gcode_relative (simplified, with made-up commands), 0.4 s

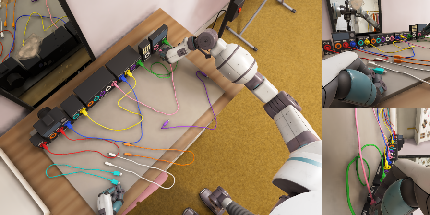R 819 -371 63, 78 1 -63, 0 100 2, 0, tips 22 46 153, 24 71 156, 9 56 79. L 484 238 -6, 15 -55 -82, -94 18 -29, 0, tips 46 -81 125, 29 -56 79, 7 -50 80. Base. Camera 374 84 1095, 22 -22 -95, -70 -71 0

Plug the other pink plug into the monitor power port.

T1 G91 G1 X13.8 Y-0.7 Z0.5 A0.0 B-0.8 C0.0 S0.4
T1 M100 (index) 0.0 -0.1 -0.9
